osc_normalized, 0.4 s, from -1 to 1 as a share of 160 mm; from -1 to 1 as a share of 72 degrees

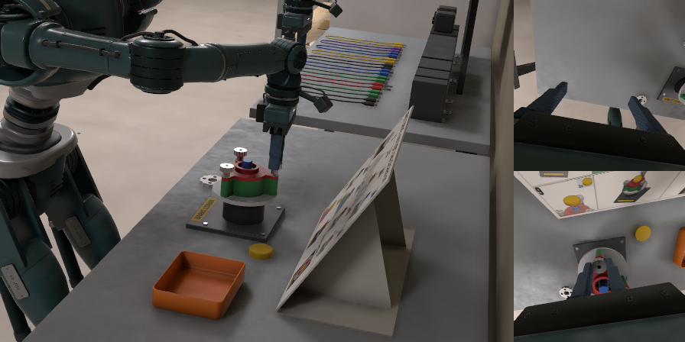R 505 -34 962, -1 0 -100, 8 -100 0, 25. L 440 352 1062, 0 0 -100, 0 -100 0, 110. Base. Camera 841 -1533 1540, -22 90 -37, 96 27 8

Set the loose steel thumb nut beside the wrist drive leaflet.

[0.001, -0.002, 0.021, 0.008, 0.004, 0.535, 0.74, 0.000, 0.000, 0.000, 0.000, 0.000, 0.000, -1.00, 0.000, 0.000, 0.000]
